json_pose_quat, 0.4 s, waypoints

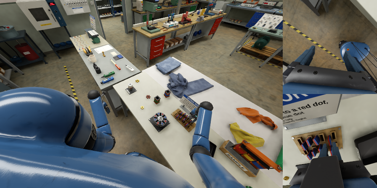R 582 -241 80, 0 0 -100, -52 -85 0, 18. L 342 495 131, 5 4 -100, -7 -100 -4, 94. Base. Camera 100 31 862, 57 25 -78, 40 -92 0
{"right": {"position": [0.582, -0.241, 0.080], "rotation": [0.000, -0.963, 0.271, 0.000], "gripper": 0.018}, "left": {"position": [0.342, 0.495, 0.131], "rotation": [0.022, -0.999, 0.037, -0.024], "gripper": 0.094}, "base": [0.000, 0.000, 0.000]}

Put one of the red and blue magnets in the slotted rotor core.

{"right": {"position": [0.583, -0.242, 0.052], "rotation": [0.000, -0.964, 0.267, 0.000]}}
